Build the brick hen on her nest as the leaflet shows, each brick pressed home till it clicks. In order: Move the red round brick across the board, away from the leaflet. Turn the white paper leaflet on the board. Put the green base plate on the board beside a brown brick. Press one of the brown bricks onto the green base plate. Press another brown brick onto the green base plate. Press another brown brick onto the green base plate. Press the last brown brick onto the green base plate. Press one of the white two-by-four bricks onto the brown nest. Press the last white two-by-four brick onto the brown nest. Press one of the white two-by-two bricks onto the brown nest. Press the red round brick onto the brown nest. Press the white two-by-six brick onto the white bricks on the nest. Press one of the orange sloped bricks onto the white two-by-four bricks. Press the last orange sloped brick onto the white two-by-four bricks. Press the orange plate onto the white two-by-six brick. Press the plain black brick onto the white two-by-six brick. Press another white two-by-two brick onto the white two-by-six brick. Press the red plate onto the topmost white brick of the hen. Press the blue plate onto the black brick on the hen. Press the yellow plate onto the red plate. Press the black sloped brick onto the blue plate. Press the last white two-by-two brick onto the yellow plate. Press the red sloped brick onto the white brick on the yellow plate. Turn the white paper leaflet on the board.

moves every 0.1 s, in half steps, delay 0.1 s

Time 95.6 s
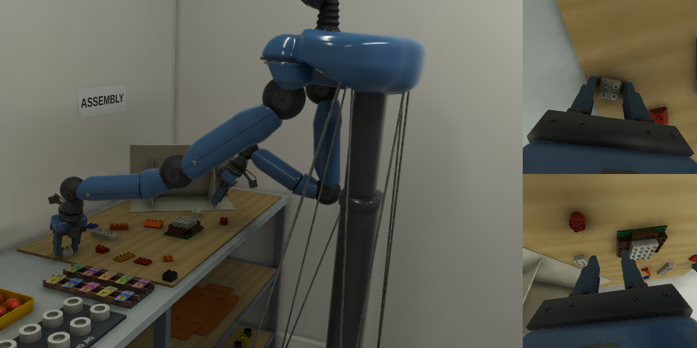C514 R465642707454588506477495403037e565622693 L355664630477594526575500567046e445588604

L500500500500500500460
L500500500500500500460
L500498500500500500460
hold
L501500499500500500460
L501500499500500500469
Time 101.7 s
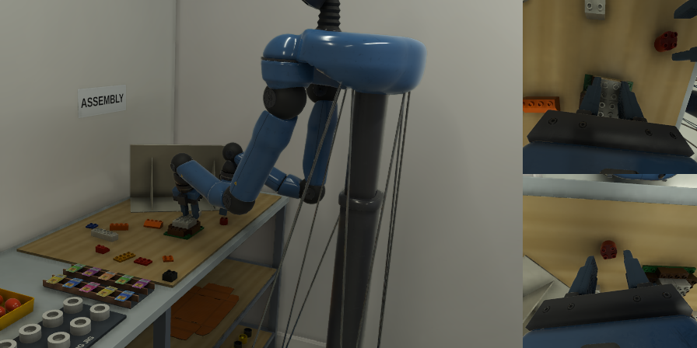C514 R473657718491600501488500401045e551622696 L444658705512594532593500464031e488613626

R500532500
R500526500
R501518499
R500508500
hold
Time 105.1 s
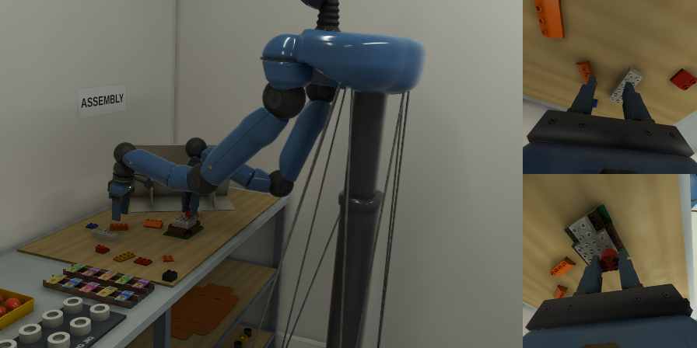C514 R439649684495600493586500449030e518615693 L379651672485598512464506407046e458595626

R472512471500470500500 L463520482492528509500
R484506485500484500500 L481516490495514507500
R495502494500492500500
L500500500
L501500501500500500500
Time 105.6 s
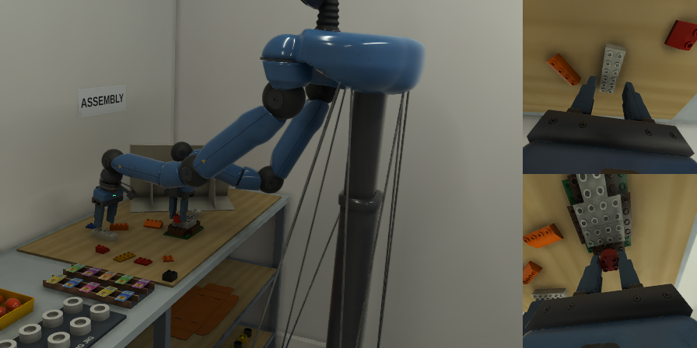C514 R435651680497600492593500464030e513613692 L374654669482598510451500413046e455592626

hold
hold
R499502501
R497506503
R499510501
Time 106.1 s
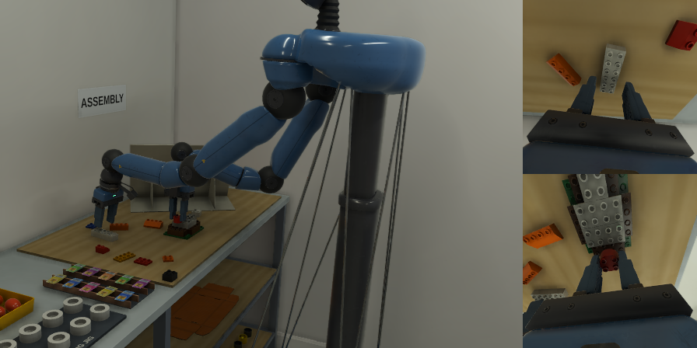C514 R434652680497600492593500464030e513613692 L374655669482598510451500413046e455592626

R500512500
R501516501
R501518501
R501516501
R501512501
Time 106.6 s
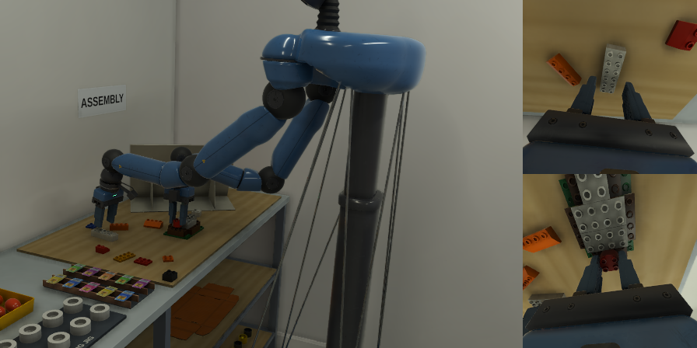C514 R435656681497600492593500464030e514614692 L374655669482598510451500413046e455592626

R501506501
R500504500
R500504500
R500504500
R500508500
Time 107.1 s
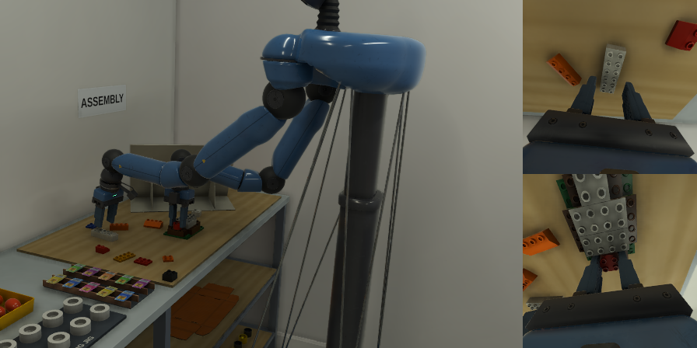C514 R435657681497600492593500464030e514614692 L374655669482598510451500413046e455592626

R501512501
R501516501
R501516501
R503516500
hold
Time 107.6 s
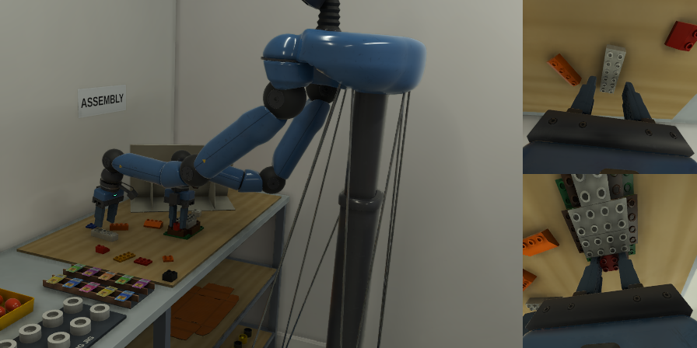C514 R435658681497600492593500464030e515614692 L374654669482598510451500413046e455592626

hold
R501508501 L497516500
R500502500500500500510 L497532503
R500500500500500500507 L499536501
L500534500
L501526499
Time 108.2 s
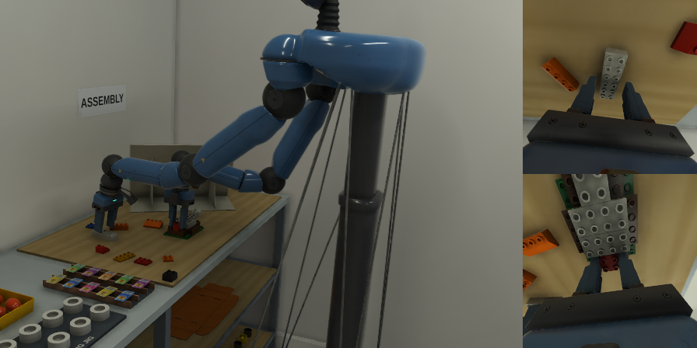C514 R434658681497600492593500464040e515614692 L374661669482598510451500413046e454591626

L501516499
L500508500
hold
hold
L501498501500500500460
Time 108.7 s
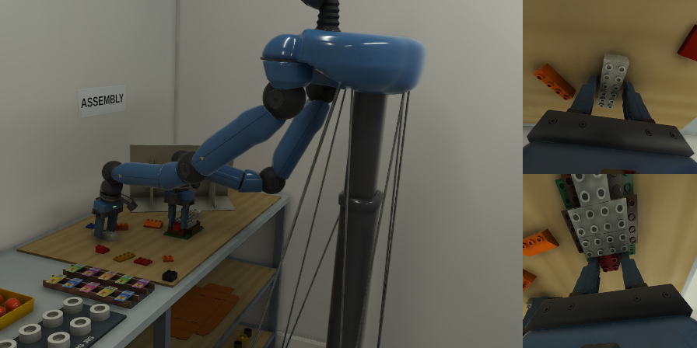C514 R434658681497600492593500464037e515614692 L374664669482598510451500413046e453590627

L503498500500500500460
L501500499500500500460
L500500500500500500461
L500500500
hold
hold
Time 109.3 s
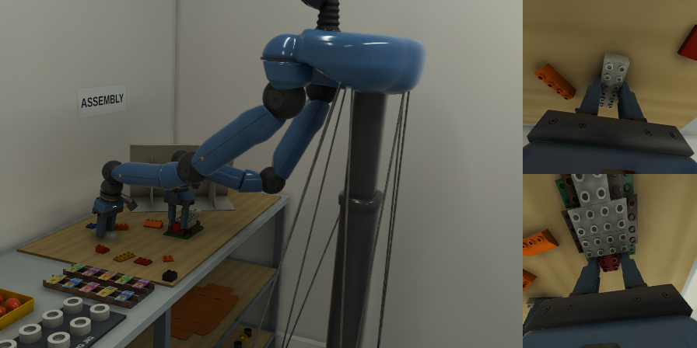C514 R434658681497600492593500464037e515614692 L374664669482598510451500413031e454590627

hold
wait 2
R500486500
R500472500
R497458508501502501500
R492452521503504503500 L500498500
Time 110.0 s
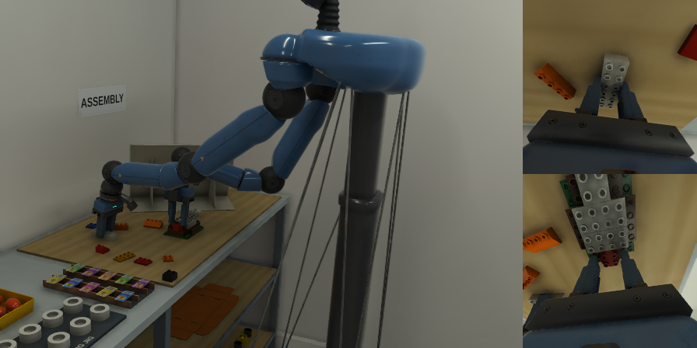C514 R434653681496600492593501463037e514614692 L374664669482598510451500413031e454590627

R479458546504510504500 L500486500
R468470569504514507500 L504470502500502500500
R461482583505518509500 L522454510499514499500
R460492587507518510500 L546444518496528498500
R461496588507518510500 L569448527496542498500
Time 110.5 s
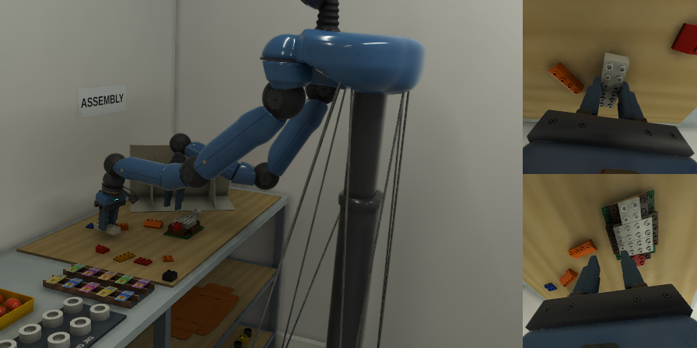C514 R424645702487599498586510450037e508611697 L380653672484598511439499421031e458595626

R461500588505518512500 L587462535496552496500
R461504586505518512500 L594476539496558496500
R461508580505518512500 L595484541497560497500
R466512568504516510500 L597488539499560496500
R474514552502512509500 L598490538500560497500
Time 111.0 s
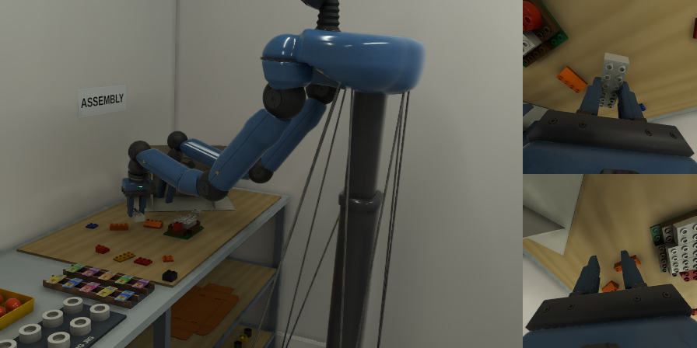C514 R414648724478597504576520438037e504607705 L406648683494599515406500465031e471604626

R485516532 L597492539501560499500
R494514514501502501500 L598494541501560499500
R498508504501502501500 L597498539503560497500
L594502536504558499500
L580506533504550499500
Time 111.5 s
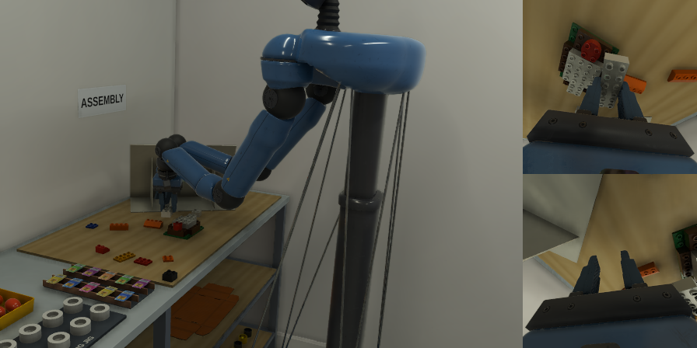C514 R412650727477597505574521436037e503607706 L430647693503598518401500515031e483610627

L564510526504540499500
L542512517504526499500
L519514507503512500500
L508508503
hold
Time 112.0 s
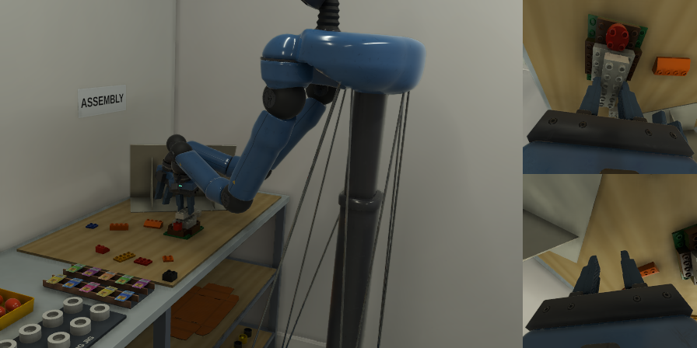C514 R412650727476597506574522436037e503607706 L440650697507598519407500536031e487612627

L500500500
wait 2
L501504499
L501510499
L501510499
L501506499
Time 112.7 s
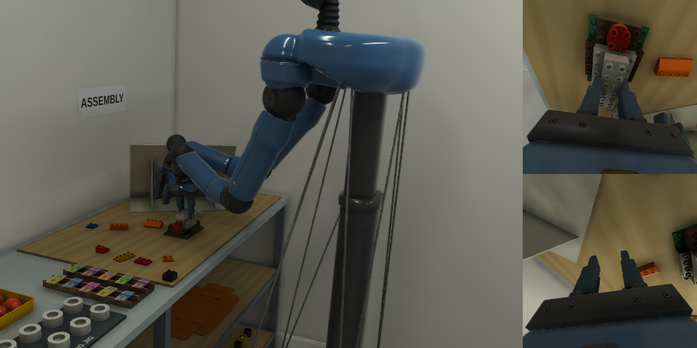C514 R412650727476597506574522436037e503607706 L440651697507598520407500536031e487612626

L501504499
L501504499
L501510499499500499500
L500518497
L500524497497500500500
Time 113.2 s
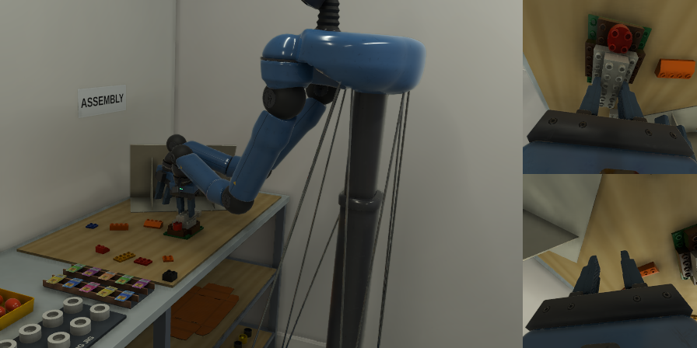C514 R412650727476597506574522436037e503607706 L440652697507598520407500536031e487612626

L500532497496500498500
L500538494
L500542494495500497500
hold
hold
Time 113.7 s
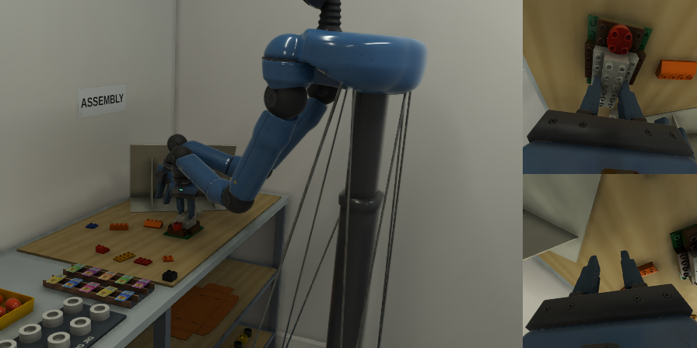C514 R413650727476597506574522436037e503607706 L440653697508598519407500536031e487611627

hold
L500520497497500500500
L500504500500500500510
L500500500500500500507
hold
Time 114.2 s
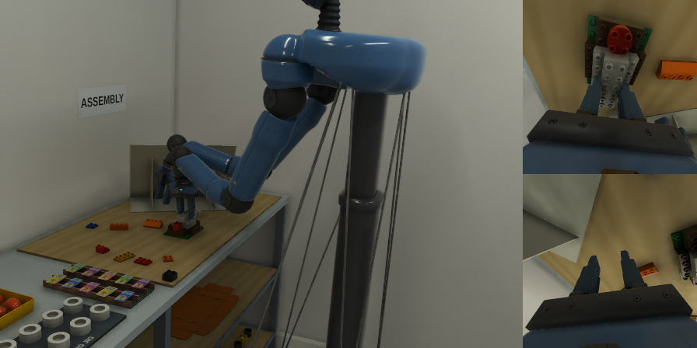C514 R412651727477597505574521436037e503607706 L440653697508598519407500536031e487612626

hold
hold
L500498500
L500496500
L499486501
